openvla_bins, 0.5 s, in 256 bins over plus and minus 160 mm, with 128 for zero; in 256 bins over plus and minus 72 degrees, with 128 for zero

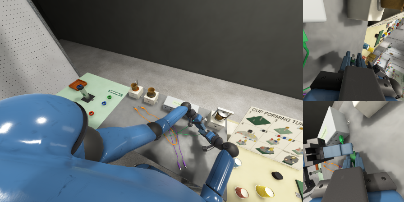R 375 233 759, -20 -12 97, 64 74 23, 15. L 387 208 773, 63 74 22, 52 -20 -83, 22. Base. Camera 815, 0 -63 -78

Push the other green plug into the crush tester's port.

128 128 128 128 128 128 0 119 118 127 128 126 128 80 128 128 128
